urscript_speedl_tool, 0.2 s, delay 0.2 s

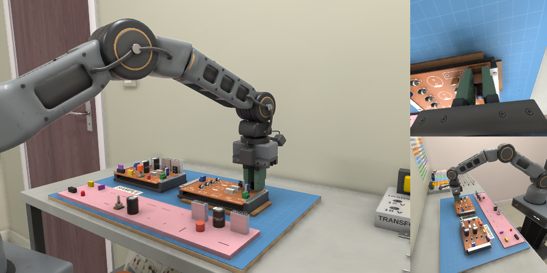R 118 247 755, 0 100 0, 80 0 -60, 15. Base. Camera 306, 0 17 99, 100 1 0

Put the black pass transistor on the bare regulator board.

speedl(in_tool([-0.003, 0.003, -0.003, -0.03, 0.00, 0.02]), a=5)
rq_move(175)
set_base([0.000, 0.000, 0.00])
